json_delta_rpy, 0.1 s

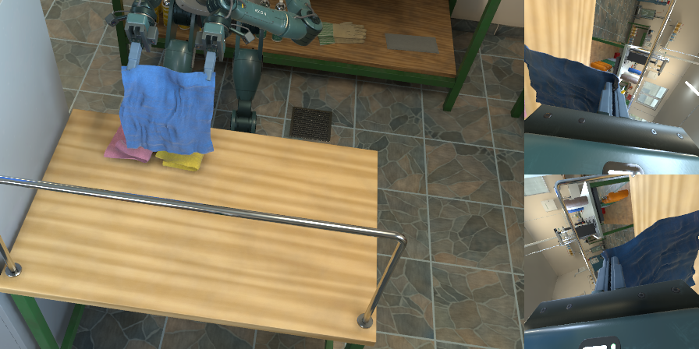R 681 -99 1159, 92 0 -38, -38 0 -92, 2. L 676 87 1155, 92 -2 -38, 38 -1 92, 2. Base. Camera 1774 271 2210, -61 -1 -79, -11 99 7

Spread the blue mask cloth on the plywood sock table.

{"right": {"position": {"x": -4.2, "y": 1.7, "z": 0.1}, "rotation": {"roll": 0.1, "pitch": 1.4, "yaw": 0.3}, "grip": 0.00}, "left": {"position": {"x": -3.1, "y": 2.1, "z": 0.1}, "rotation": {"roll": 0.1, "pitch": 1.3, "yaw": 0.2}, "grip": 0.01}}
